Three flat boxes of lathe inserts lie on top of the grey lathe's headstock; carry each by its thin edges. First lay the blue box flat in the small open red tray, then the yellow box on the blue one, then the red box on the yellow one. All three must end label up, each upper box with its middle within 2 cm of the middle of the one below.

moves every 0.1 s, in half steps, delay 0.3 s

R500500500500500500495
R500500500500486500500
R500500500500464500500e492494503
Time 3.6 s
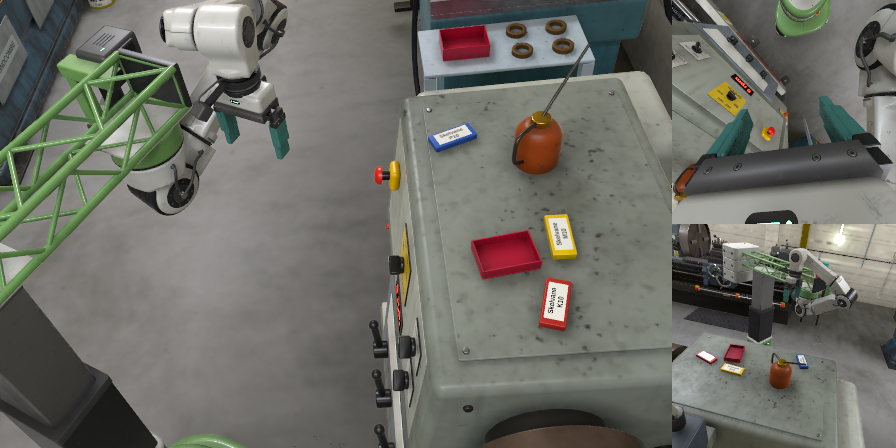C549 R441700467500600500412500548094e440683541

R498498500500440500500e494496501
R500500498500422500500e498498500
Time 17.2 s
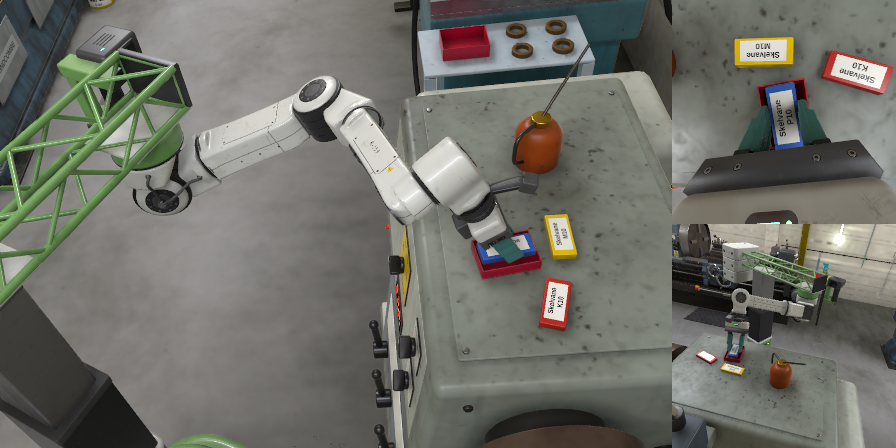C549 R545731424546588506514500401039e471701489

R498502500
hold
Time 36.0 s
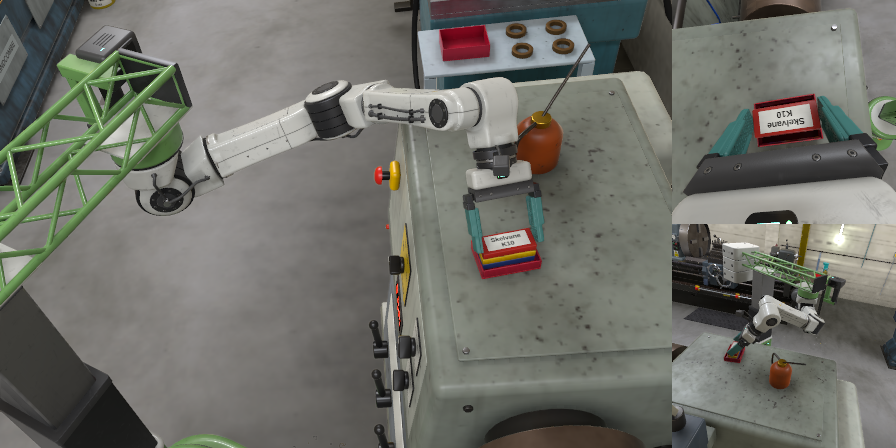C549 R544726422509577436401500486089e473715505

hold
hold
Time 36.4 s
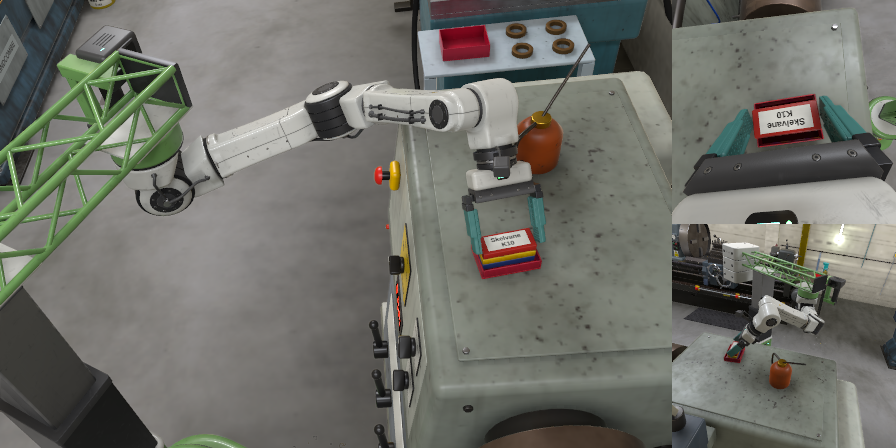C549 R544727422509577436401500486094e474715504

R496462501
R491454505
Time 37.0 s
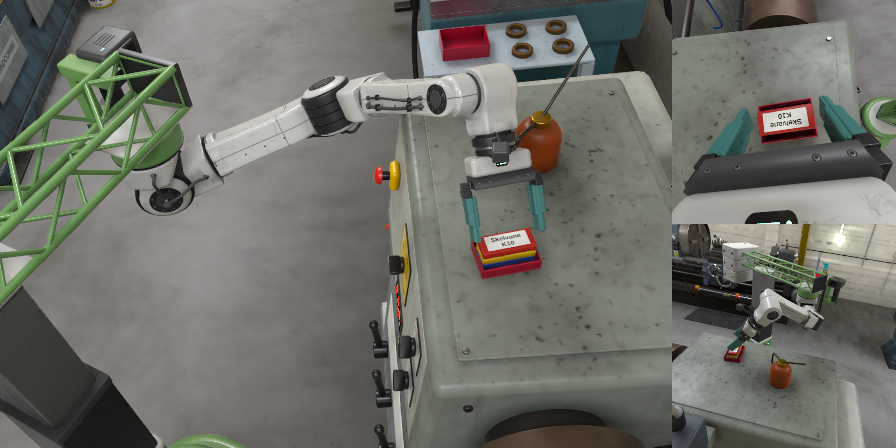C549 R543718422509577436401500486094e473710503

R470472512
R479478509
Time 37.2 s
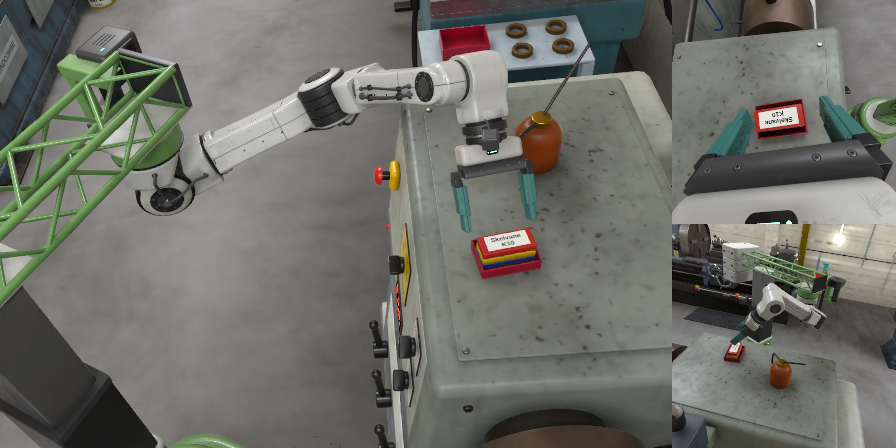C549 R538713424509577436401500485094e471708505

R487490504
hold
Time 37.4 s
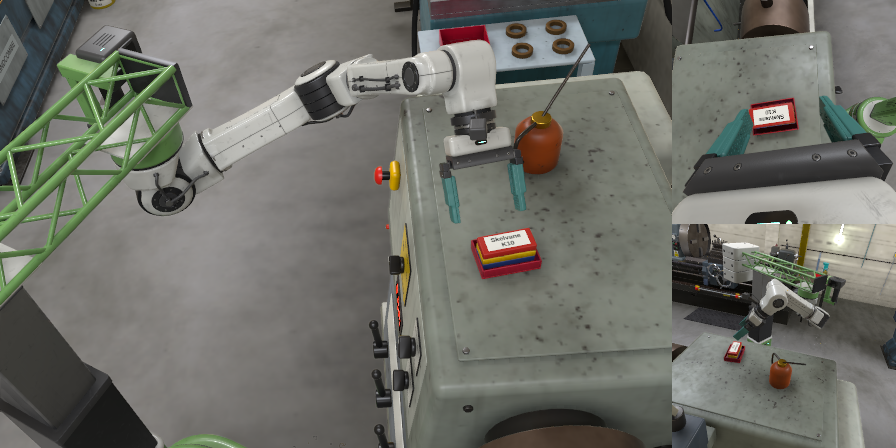C549 R534709425509577437401500485094e470706509

hold
hold
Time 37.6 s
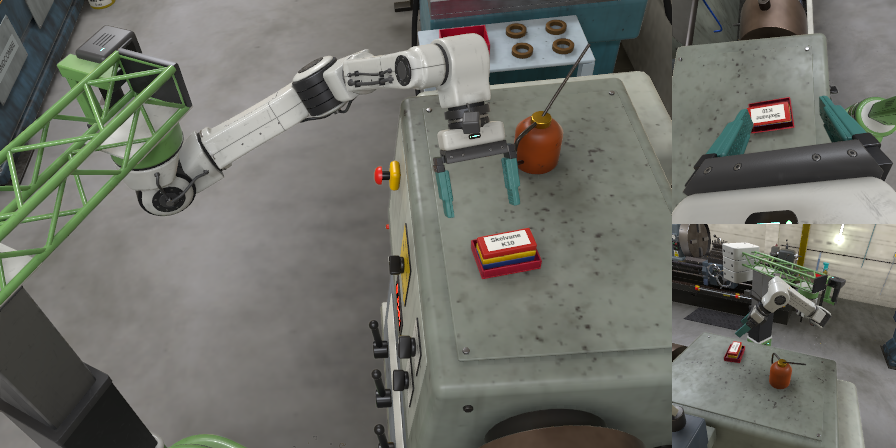C549 R532707426509577436401500485094e469705511

hold
hold
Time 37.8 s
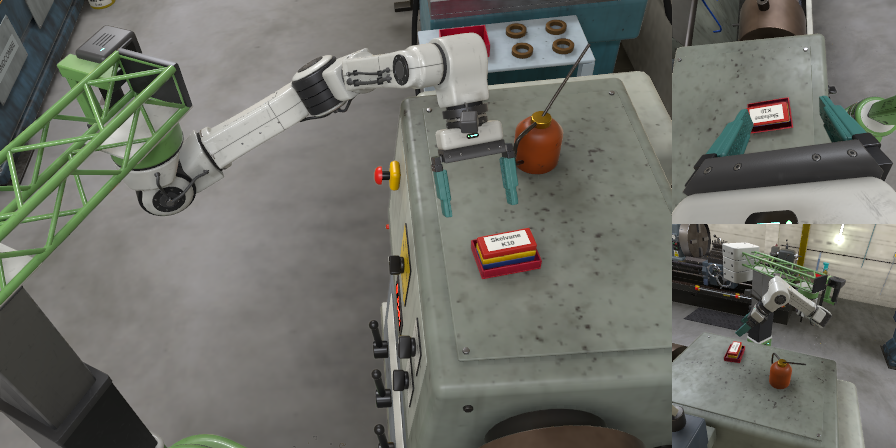C549 R532707426509577436401500486094e469705511

hold
hold
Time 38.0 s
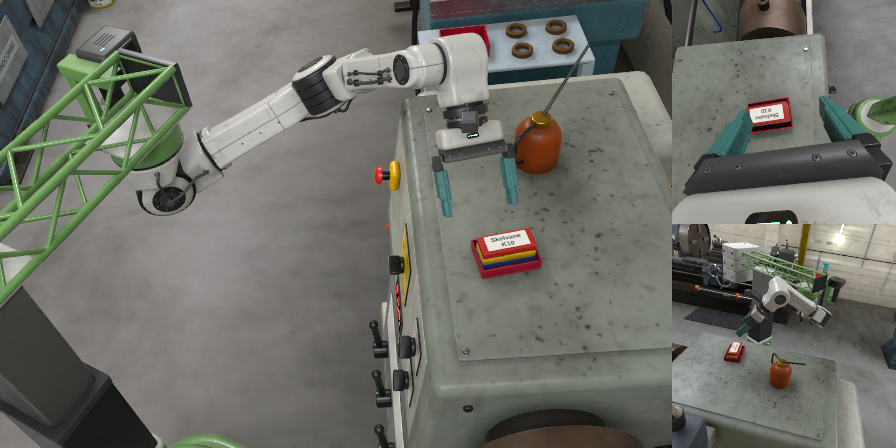C549 R532707426509577436401500486094e469705511

hold
hold
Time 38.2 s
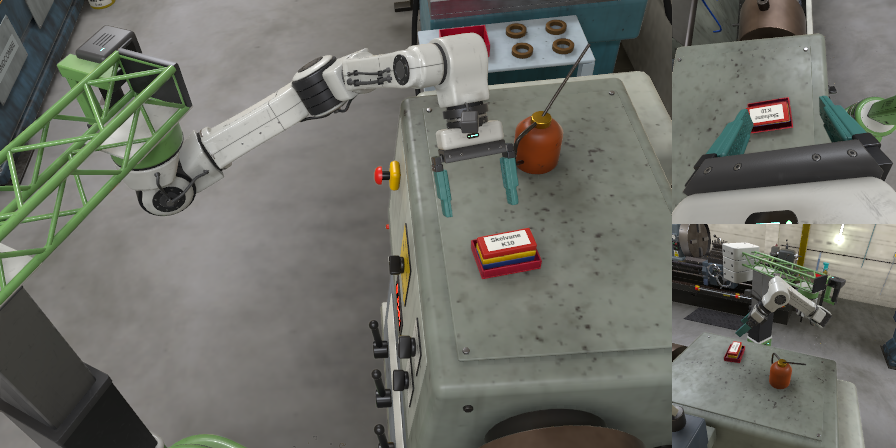C549 R532707426509577436401500486094e469705511

hold
hold
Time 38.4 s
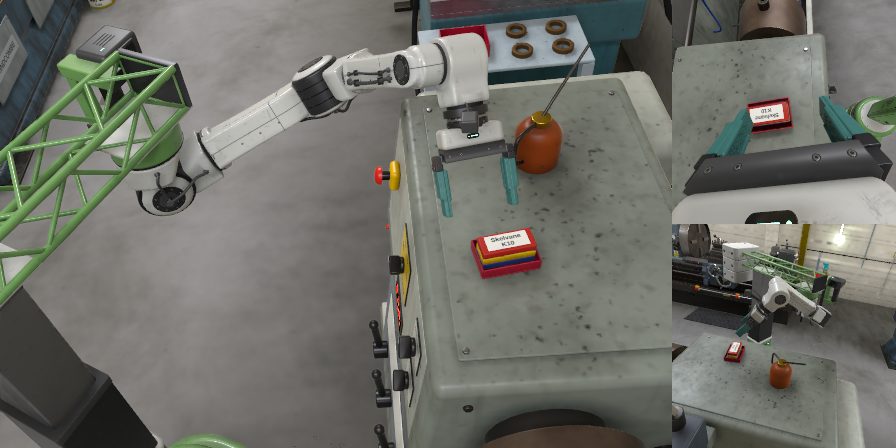C549 R532707426509577436401500486094e469705511

done
